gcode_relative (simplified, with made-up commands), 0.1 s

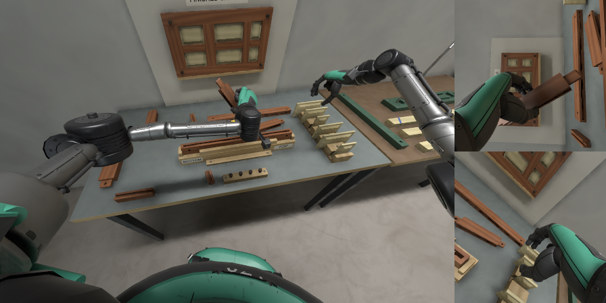R 723 -253 974, 15 10 -98, 85 49 18, 42, tips 15 18 124, 24 75 126, 6 75 125, -10 40 66, -21 39 60. L 613 69 978, 58 61 -53, -81 49 -32, 30, tips 15 -30 125, 24 -75 125, 3 -75 124, -10 -40 66, -21 -39 60. Base. Head 10 46. Camera 121 14 1318, 62 12 -78, 17 -99 -2

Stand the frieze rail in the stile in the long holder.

T2 G91 G1 X-0.5 Y-11.4 Z3.2 A3.2 B-1.1 C-2.4 S14.9
